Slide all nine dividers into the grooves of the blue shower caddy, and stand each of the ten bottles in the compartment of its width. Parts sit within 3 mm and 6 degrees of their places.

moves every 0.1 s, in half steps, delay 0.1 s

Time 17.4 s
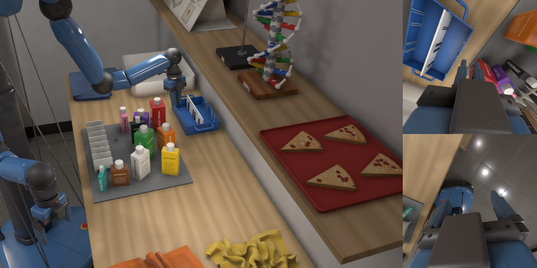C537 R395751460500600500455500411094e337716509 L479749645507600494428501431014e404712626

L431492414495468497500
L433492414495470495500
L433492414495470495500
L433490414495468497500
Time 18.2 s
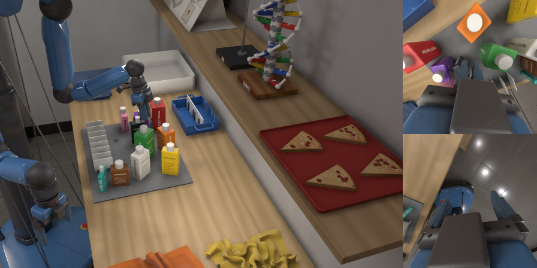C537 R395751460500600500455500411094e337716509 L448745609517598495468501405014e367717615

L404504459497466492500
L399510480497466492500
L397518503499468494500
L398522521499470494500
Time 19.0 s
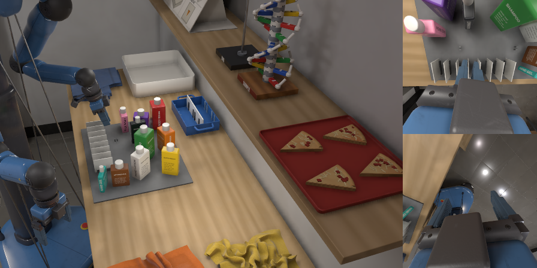C537 R395750460500600500455500411094e337716509 L406753610526596505516500401014e320696638

L450544531501480496500
L473544521502484498500
L489532510500490498500
L496518503500496500500
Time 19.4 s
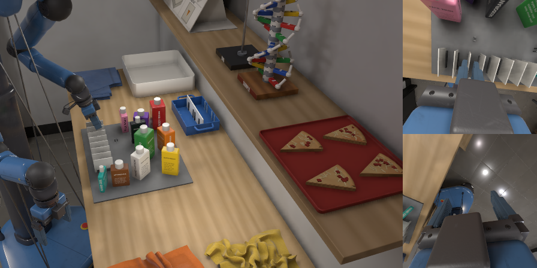C537 R395750460500600500455500411094e337716509 L396762616528596509530500405014e315686652

L498508498
hold
hold
hold
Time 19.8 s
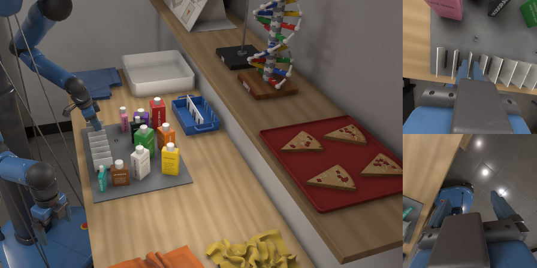C537 R395751460500600500455500411094e337716509 L396764616528596509531500405014e316686654

hold
L500514500
L502528500
L502532500
L500530498500500500486
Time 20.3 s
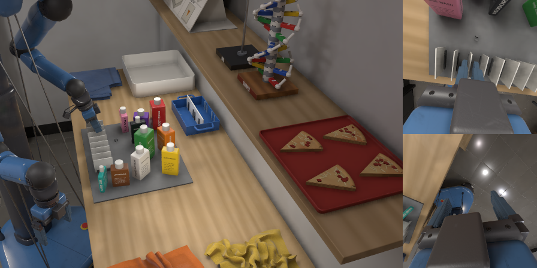C537 R395750460500600500455500411094e337716509 L396767616528596509531500405014e317687653

L498520500
hold
L500500500
hold
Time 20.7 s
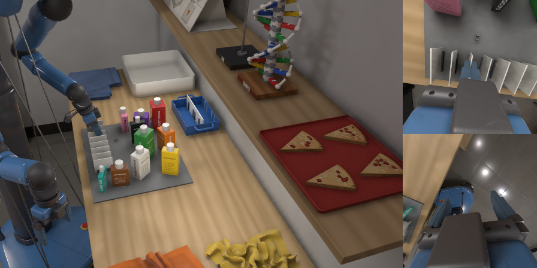C537 R395750460500600500455500411094e337716509 L396772616528596509531500405003e318688653

hold
hold
L500484500
L502464500
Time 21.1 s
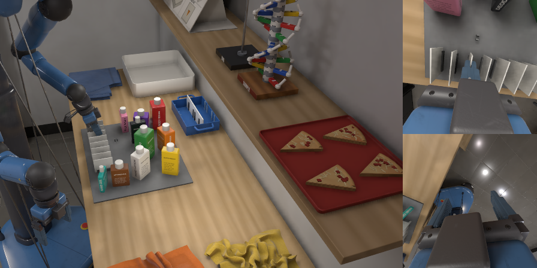C537 R395751460500600500455500411094e337716509 L396771616528596509531500405002e318688653

L506446497
L515432491
L537428480
L560434470
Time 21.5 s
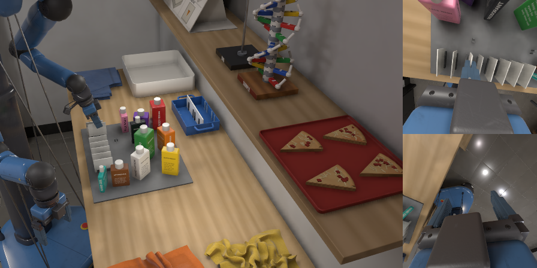C537 R395750460500600500455500411094e337716509 L399758614528596509531500405002e316687652

L578446469500498500500
L590456471
L598466477
L604472489
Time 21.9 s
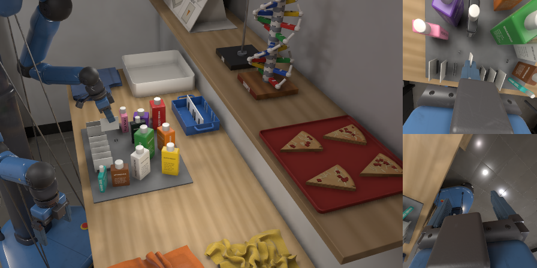C537 R395751460500600500455500411094e337716509 L417747608528596509532500405002e326701638

L604478505
L602482517
L599486532
L595490545
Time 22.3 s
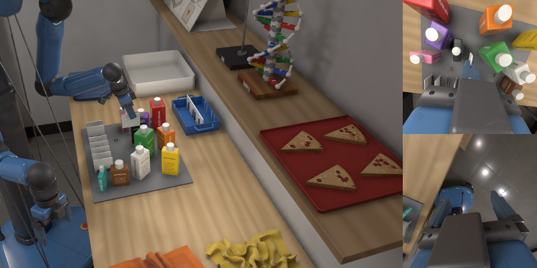C537 R395751460500600500455500411094e337716509 L439742610528596509532500405002e347714621

L590492554
L585492561
L582494567
L579496572
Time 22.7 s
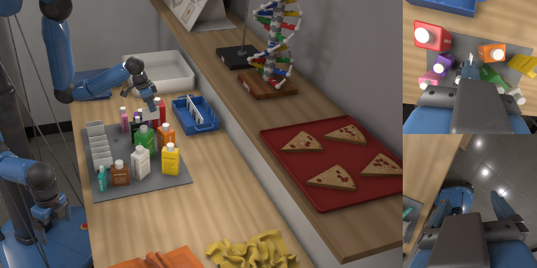C537 R395751460500600500455500411094e337716509 L459741622528596509532500405002e368717615

L573498575
L572500577
L570500579
L569500582502498498500
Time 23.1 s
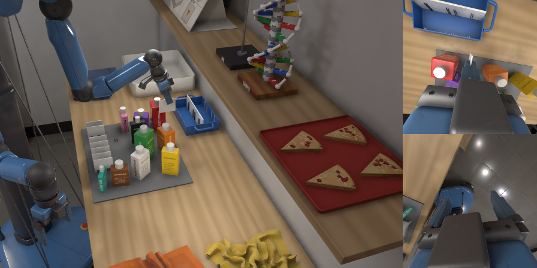C537 R395751460500600500455500411094e337716509 L476741639528596509532500405002e386717617

L567502582
L565504582
L563504585
L561506585
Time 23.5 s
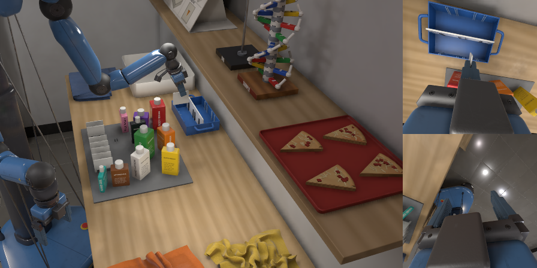C537 R395751460500600500455500411094e337716509 L491741658528596510532500405002e402713625

L559512585
L557518584
L552526578
L545534572500498500500
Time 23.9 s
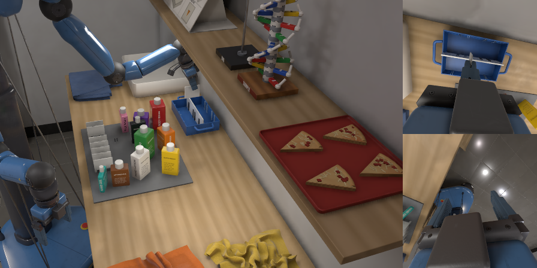C537 R395751460500600500455500411094e337716509 L504744677528596510532500405002e415705635

L534536555
L523530539
L514522524
L508512511
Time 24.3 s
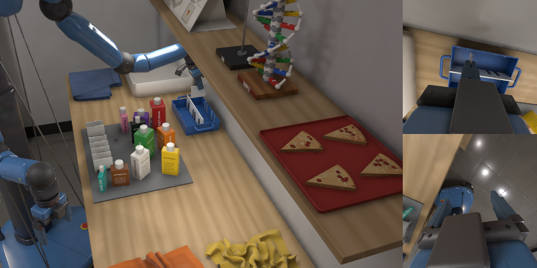C537 R395750460500600500455500411094e337716509 L511751689528596510533500406002e424697643

L502506502
hold
hold
hold
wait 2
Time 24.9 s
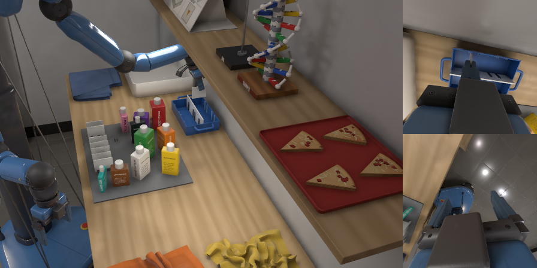C537 R395751460500600500455500411094e337716509 L511753689528596510533500406002e425696644

hold
L498508500
L498518498
L496522499
L496522499
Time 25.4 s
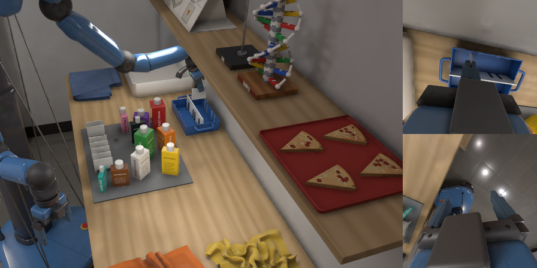C537 R395751460500600500455500411094e337716509 L511755689528596510533500406002e425696644

L496520499
L498520498
L500518500
L500516500
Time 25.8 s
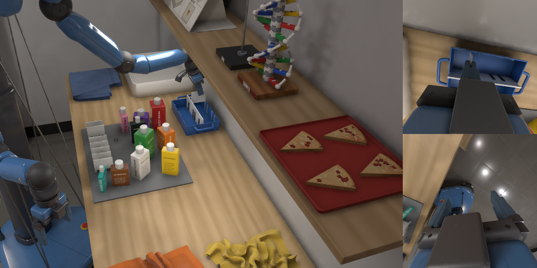C537 R395751460500600500455500411094e337716509 L511760689528595510533500406002e425696644

hold
L498502500
hold
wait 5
L500516500
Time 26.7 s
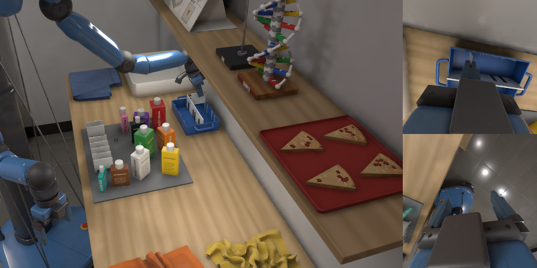C537 R395751460500600500455500411094e337716509 L511762689528595510533500406002e425696644

L500532500
L500538500
L500536500
L500530500
